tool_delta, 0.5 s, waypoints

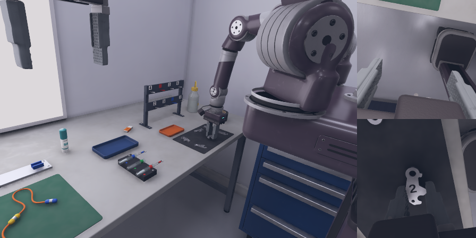R 200 439 939, 0 100 0, 68 0 -73, 27. L -157 41 312, 0 100 0, 65 0 76, 94. Base. Camera 465, 3 37 93, 100 -8 0

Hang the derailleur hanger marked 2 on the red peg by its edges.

R490492430526505469473 L500500500500500500500
